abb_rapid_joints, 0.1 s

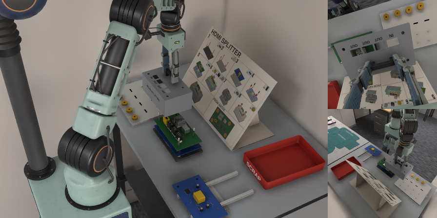R joints -31 34 15 82 -9 64 47, 454 361 1072, 0 0 -100, 0 100 0, 55. Torso joints 421. Base. Camera -137 -770 1970, 34 69 -64, 89 -45 0
MoveAbsJ [-30.7,34.4,14.7,82.5,-9.4,64.4,46.9], vmax, fine, tool0;
g_MoveTo 55.1;
Set_torso [420.6];
Set_base [0.0,0.0,0.0];

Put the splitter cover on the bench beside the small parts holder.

MoveAbsJ [-35.1,40.1,14.5,72.5,-10.1,68.1,49.8], vmax, fine, tool0;
g_MoveTo 45.8;
Set_base [-0.2,-0.1,0.0];
